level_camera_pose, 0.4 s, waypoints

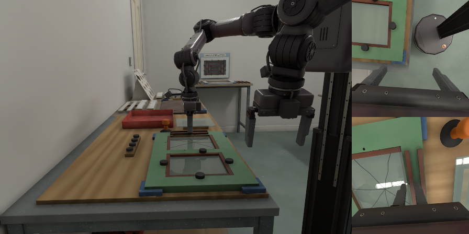R 53 274 940, 1 100 -1, 4 1 100, 20. L 229 187 529, 0 98 20, 100 0 2, 110. Camera 330, 0 23 97, 100 2 0
R513569485501600499504501600020 L557547382500598520600500502110

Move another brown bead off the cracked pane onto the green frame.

R519566478497600494548506587020
